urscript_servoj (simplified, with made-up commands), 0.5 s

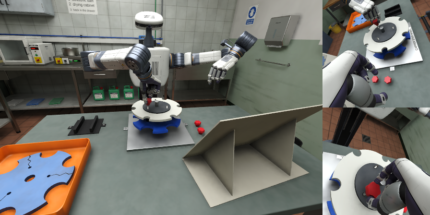R joints 97 15 -87 60 131 -106 -97, 538 -44 162, -1 0 -100, -87 49 1, 17, tips 15 25 124, 15 70 125, 7 45 62, -10 43 56, -22 42 51. L joints 114 68 -96 93 131 -83 -37, 484 301 226, -16 -6 -99, -36 93 0, 26, tips 15 -18 124, 15 -75 126, 7 -43 74, -10 -40 66, -21 -40 59. Torso joints 619. Base. Camera 1157 -86 420, -89 15 -44, 15 99 3
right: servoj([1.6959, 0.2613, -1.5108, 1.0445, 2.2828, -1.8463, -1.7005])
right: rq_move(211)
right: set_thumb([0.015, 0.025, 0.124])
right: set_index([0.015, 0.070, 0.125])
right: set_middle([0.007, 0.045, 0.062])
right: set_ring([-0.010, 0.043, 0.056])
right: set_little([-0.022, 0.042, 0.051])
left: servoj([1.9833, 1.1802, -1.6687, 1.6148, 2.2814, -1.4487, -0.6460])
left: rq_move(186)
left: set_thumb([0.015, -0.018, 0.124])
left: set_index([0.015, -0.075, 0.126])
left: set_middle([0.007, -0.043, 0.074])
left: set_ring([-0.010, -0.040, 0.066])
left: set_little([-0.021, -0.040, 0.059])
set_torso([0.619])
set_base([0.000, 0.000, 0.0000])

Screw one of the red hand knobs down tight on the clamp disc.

right: servoj([1.6942, 0.2555, -1.5190, 1.0438, 2.2648, -1.8453, -1.6987])
right: rq_move(251)
right: set_thumb([0.016, 0.042, 0.120])
right: set_index([0.017, 0.053, 0.121])
right: set_ring([-0.011, 0.044, 0.055])
right: set_little([-0.021, 0.041, 0.052])
left: set_index([0.015, -0.076, 0.126])
left: set_ring([-0.010, -0.041, 0.066])
left: set_little([-0.022, -0.039, 0.059])
set_base([0.000, 0.000, 0.0001])
